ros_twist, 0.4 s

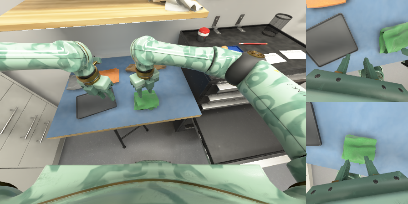R 455 37 909, 0 6 -100, 56 -82 -5, 43. L 425 207 916, 2 -8 -100, -25 -96 8, 41. Base. Head 0 58. Camera 159 0 1300, 53 0 -85, 0 -100 0

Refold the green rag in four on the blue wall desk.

right_twist: {linear: {x: -0.036, y: 0.035, z: -0.016}, angular: {x: -0.04, y: 0.03, z: -0.61}}
right_gripper: {position: 0.046}
left_twist: {linear: {x: -0.041, y: 0.043, z: -0.004}, angular: {x: 0.02, y: 0.05, z: 0.63}}
left_gripper: {position: 0.044}
cmd_vel: {linear: {x: 0.000, y: 0.000}, angular: {z: 0.000}}
head: {pan: 0.00, tilt: 0.00}
